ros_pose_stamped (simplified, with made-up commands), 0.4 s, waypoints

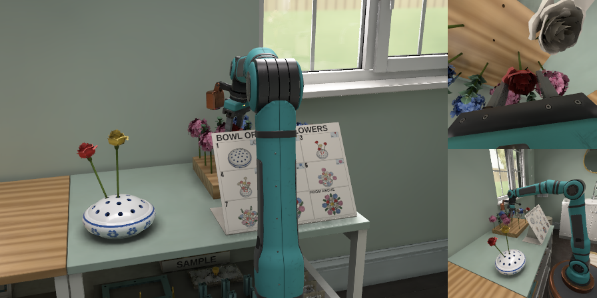R 762 93 959, 11 17 -98, -83 55 0, 56. Base. Camera -901 122 1423, 95 0 -30, 0 -100 -1
pose: {position: {x: 0.7617, y: 0.0929, z: 0.9589}, orientation: {x: -0.470, y: 0.877, z: 0.048, w: 0.088}}
gripper: {position: 0.0555}
base: {forward: 0.0000, left: 0.0000, turn_left: 0.000}

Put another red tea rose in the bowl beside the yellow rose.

pose: {position: {x: 0.7615, y: 0.0925, z: 0.9898}, orientation: {x: -0.470, y: 0.877, z: 0.049, w: 0.088}}
gripper: {position: 0.0526}
base: {forward: 0.0001, left: -0.0002, turn_left: 0.000}
